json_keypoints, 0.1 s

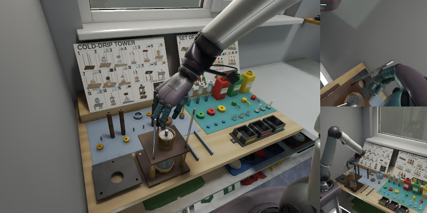R 411 34 1037, 9 7 -99, -34 94 3, 42, tips 15 19 124, 24 75 126, 6 75 125, -10 40 66, -21 39 59. Base. Camera 93 226 1383, 69 -36 -63, -41 -91 6
{"arm": {"points": [399.4, 25.6, 1156.6, 421.0, 4.6, 1036.4, 400.3, 62.6, 1038.4], "thumb": [14.5, 18.8, 124.3], "index": [24.0, 75.5, 125.7], "middle": [6.1, 75.4, 125.4], "ring": [-9.9, 40.0, 66.2], "little": [-21.4, 38.9, 59.4]}, "base": [0.0, 0.0, 0.000]}

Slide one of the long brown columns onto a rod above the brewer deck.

{"arm": {"points": [421.9, 21.8, 1211.1, 440.2, -0.4, 1090.6, 422.6, 58.7, 1092.8], "thumb": [14.6, 18.4, 124.3], "index": [23.9, 75.3, 125.7], "middle": [6.0, 74.8, 125.3], "ring": [-9.9, 40.6, 66.1], "little": [-21.0, 39.3, 59.0]}, "base": [-0.1, 0.0, 0.000]}
